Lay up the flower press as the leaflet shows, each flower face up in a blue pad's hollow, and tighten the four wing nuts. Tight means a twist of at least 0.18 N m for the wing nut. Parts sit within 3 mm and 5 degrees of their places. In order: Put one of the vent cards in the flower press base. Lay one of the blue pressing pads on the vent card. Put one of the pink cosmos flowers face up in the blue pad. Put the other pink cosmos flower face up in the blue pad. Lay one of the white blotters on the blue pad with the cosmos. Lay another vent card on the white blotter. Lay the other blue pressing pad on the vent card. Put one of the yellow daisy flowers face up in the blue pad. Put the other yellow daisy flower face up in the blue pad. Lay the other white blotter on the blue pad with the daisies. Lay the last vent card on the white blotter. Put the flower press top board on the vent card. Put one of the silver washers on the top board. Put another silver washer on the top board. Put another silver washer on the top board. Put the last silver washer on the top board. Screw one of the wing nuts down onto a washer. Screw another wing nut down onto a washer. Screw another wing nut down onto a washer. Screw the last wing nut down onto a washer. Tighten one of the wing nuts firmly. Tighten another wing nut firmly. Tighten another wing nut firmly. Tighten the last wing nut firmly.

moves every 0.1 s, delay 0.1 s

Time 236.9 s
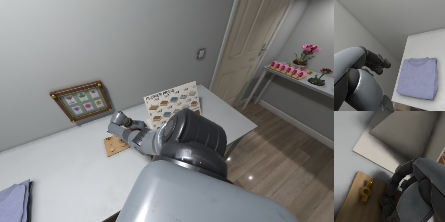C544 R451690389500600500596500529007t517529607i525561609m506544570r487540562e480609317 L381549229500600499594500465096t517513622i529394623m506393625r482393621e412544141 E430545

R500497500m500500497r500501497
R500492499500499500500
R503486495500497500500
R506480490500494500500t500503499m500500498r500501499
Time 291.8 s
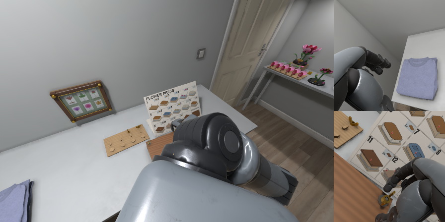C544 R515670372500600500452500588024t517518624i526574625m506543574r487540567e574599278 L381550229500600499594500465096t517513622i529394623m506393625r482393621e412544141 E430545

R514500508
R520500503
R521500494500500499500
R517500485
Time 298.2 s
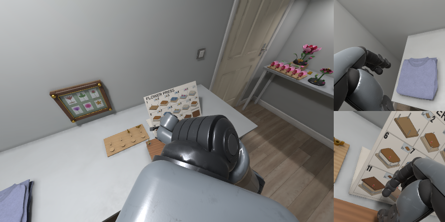C544 R493661371500600500488500599010t517527624i525564625m506543575r487540567e560612282 L381549229500600499594500465096t517513622i529394623m506393625r482393621e412544141 E430545

R463498499500518500500t501515496i499485495m500500497r500500497
R462499501500518500500t500502500i500498500m500500499r500500499e457519517
R461500502500517500500t501504499i500498499m500500498r500500498e460513525
R461500504500517500500t500493502i501509503m500500502r500500501e458511524
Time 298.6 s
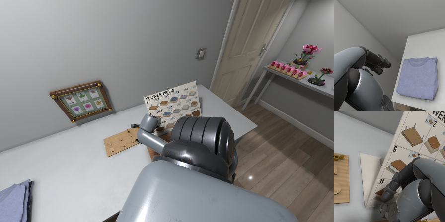C544 R477660370500600500516500599000t517537621i524553622m506543573r487540565e544621289 L381549229500600499594500465096t517513622i529394623m506393625r482393621e412544141 E430545

R462501505500518500500e452510518
R463503506500518500500t499495502e449507514
R463506507500517500500r500500501e449502513
R464510509500517500500i500501500e450498513
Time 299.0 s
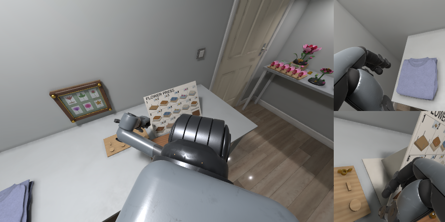C544 R460661372500600500542500591005t517531623i525562625m506543575r487540566e523625298 L381549229500600499594500465096t517513622i529394623m506393625r482393621e412544140 E430545

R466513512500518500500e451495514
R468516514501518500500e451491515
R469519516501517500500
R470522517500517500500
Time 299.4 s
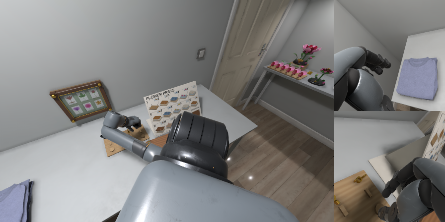C544 R445666377500600500565500576006t517530624i525562625m506543575r487540567e501622304 L381549229500600499594500465096t517513622i529394623m506393625r482393621e412544141 E430545

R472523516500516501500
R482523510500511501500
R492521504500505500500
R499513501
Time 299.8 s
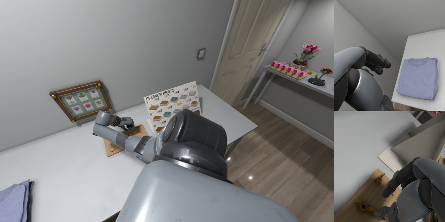C544 R433676383500600500580500560006t517530624i525563625m506543575r487540567e481613311 L381549229500600499594500465096t517513622i529394623m506393625r482393621e413544141 E430545

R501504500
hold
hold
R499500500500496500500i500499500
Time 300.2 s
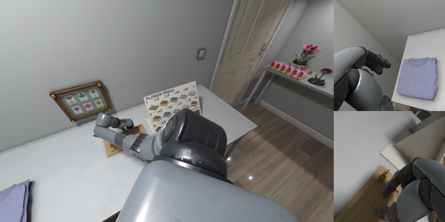C544 R432679384500600500581500559006t517530624i525563625m506543575r487540567e479611312 L381549229500600499594500465096t517513622i529394623m506393625r482393621e412544141 E430545

R499499499500492500500
R499499499500487500500
R498499499500483500500
R498499498500482500500
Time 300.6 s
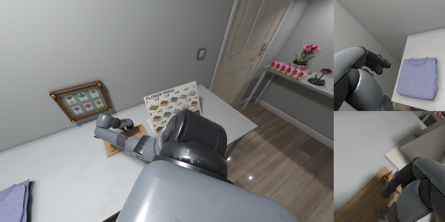C544 R432679383500600500574500568006t517530624i525562625m506543575r487540567e483614311 L381549229500600499594499465096t517513622i529394623m506393625r482393621e412544141 E430545

R497499498500482500500
R497499499500481500500
R498498499500481500500
R498498499500482500500
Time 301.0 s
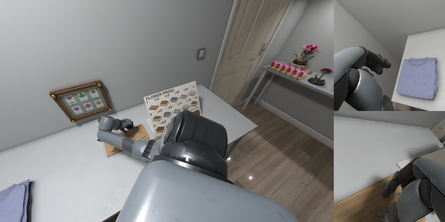C544 R431679383501600500552500586006t517530624i525562625m506543575r487540567e491618309 L381549229500600499594499465096t517513622i529394623m506393625r482393621e412544141 E430545

R497499499500482501500
R497499498499482500500
R498499498499482500500
R497498499500482500500
